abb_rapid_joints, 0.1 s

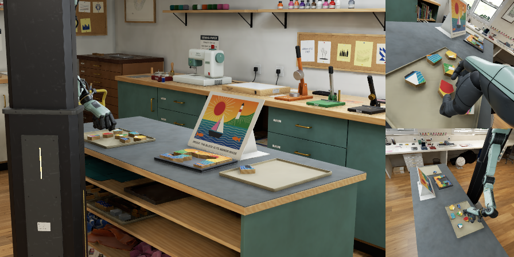R joints -10 39 51 -35 -107 131, 686 -26 38, 17 -11 -98, -53 -85 0, 31, tips 21 22 130, 22 90 131, 8 53 90, -13 48 79. Torso joints 724. Base. Camera -2019 -658 599, 98 7 -20, 7 -100 0
MoveAbsJ [-10.4,39.0,50.9,-35.4,-106.6,130.9], vmax, fine, tool0;
g_MoveTo 30.7;
Set_thumb [21.2,21.6,129.6];
Set_index [21.6,90.1,131.2];
Set_middle [8.0,52.7,89.7];
Set_ring [-13.4,48.4,79.4];
Set_torso [724.1];
Set_base [0.0,0.0,0.0];

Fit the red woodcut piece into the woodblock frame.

MoveAbsJ [-10.1,39.5,48.4,-34.6,-104.7,131.8], vmax, fine, tool0;
g_MoveTo 30.6;
Set_thumb [21.2,21.5,129.6];
Set_index [21.5,89.7,130.6];
Set_middle [8.0,52.7,89.8];
Set_ring [-13.4,48.4,78.7];
